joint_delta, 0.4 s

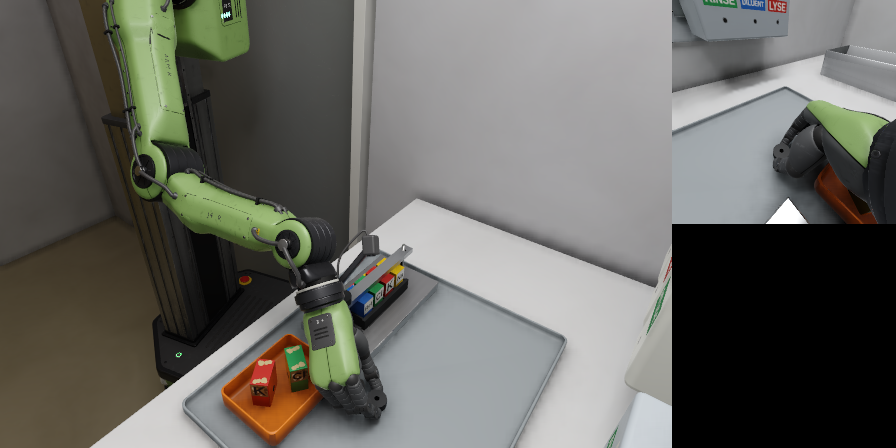R joints 22 30 68 -55 84, 616 -481 21, 48 12 -87, 25 -97 0, 9, tips 15 30 124, 15 65 125, 7 43 71, -10 40 63. Torso joints 716. Camera 708 -832 537, -32 76 -56, 92 39 0

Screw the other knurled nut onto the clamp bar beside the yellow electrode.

R501501518476490491t502517495i503484495m500500495r500500495
